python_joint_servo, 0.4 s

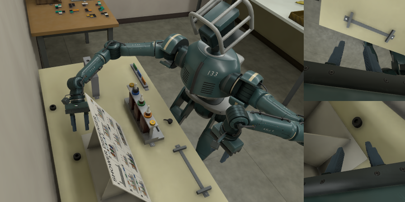R joints 80 52 -85 70 -61 53 -30, 624 -271 78, 39 58 -72, 63 -73 -25, 50. L joints 118 63 -96 109 109 -104 31, 400 291 231, 0 -1 -100, -30 -95 0, 44. Torso joints 292. Base. Camera 1009 407 995, -58 -43 -69, -67 74 9
right.servo_j([1.401, 0.915, -1.486, 1.223, -1.073, 0.923, -0.530])
right.gripper.move(0.050)
left.servo_j([2.065, 1.092, -1.673, 1.905, 1.903, -1.807, 0.540])
left.gripper.move(0.044)
torso.move(0.292)
base.move(0.000, 0.000, 0.000)

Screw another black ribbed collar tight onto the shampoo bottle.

right.servo_j([1.301, 0.647, -1.336, 0.877, -0.990, 0.889, -1.059])
